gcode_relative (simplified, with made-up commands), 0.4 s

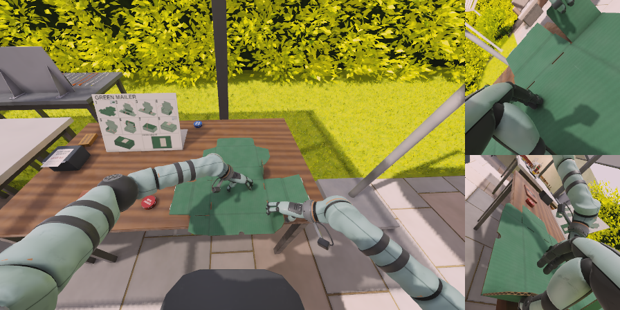R 335 -157 67, 12 23 -96, 42 87 26, 45, tips 12 10 105, 18 68 105, 3 68 105. L 479 -33 13, 1 -3 -100, -13 99 -3, 81, tips 13 9 102, 18 -88 105, 4 -90 105. Base. Head 0 42. Camera 111 0 620, 69 0 -72, 0 -100 0

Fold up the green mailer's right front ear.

T1 G91 G1 X-2.2 Y57.5 Z-16.5 A-0.4 B0.3 C0.0 S42.9
T2 G91 G1 X0.2 Y0.4 Z-0.1 A0.0 B0.0 C0.0 S70.3
